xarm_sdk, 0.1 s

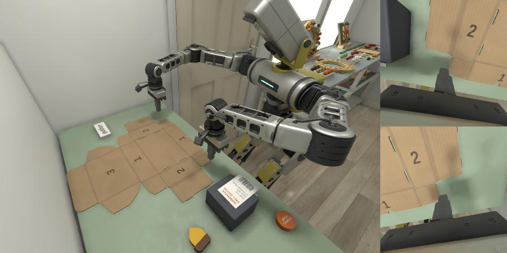R 533 -278 67, 0 0 -100, 24 -97 0, 0. L 429 127 67, 0 0 -100, 25 -97 0, 0. Base. Camera 688 545 580, -30 -73 -61, -93 37 1
right.set_servo_cartesian([533.4, -278.3, 67.2, -180.0, 0.0, 14.1])
right.set_gripper_position(0)
left.set_servo_cartesian([429.1, 126.8, 67.2, 179.8, 0.0, 14.2])
left.set_gripper_position(0)
base.move(0.0, 0.0, 0.0)

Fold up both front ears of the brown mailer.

right.set_servo_cartesian([534.1, -277.1, 47.2, -180.0, 0.0, 14.6])
right.set_gripper_position(1)
left.set_servo_cartesian([429.4, 125.9, 47.2, 179.8, 0.0, 14.3])
